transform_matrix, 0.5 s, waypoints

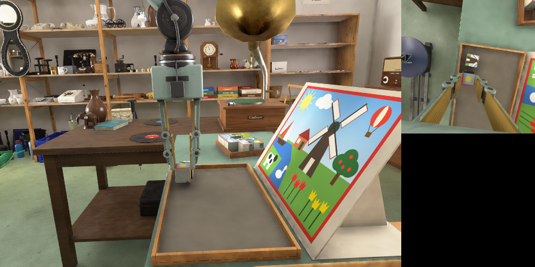R 726 27 80, 1 0 -100, 100 0 1, 39. Camera 760 -625 307, 2 97 -24, 100 -3 -3
matrix: 0.002 1.000 0.006 0.726 1.000 -0.002 -0.001 0.027 -0.001 0.006 -1.000 0.080; gripper: 0.039

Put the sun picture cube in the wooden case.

matrix: -0.057 0.998 0.033 0.771 0.998 0.057 0.007 0.090 0.005 0.033 -0.999 0.166; gripper: 0.000
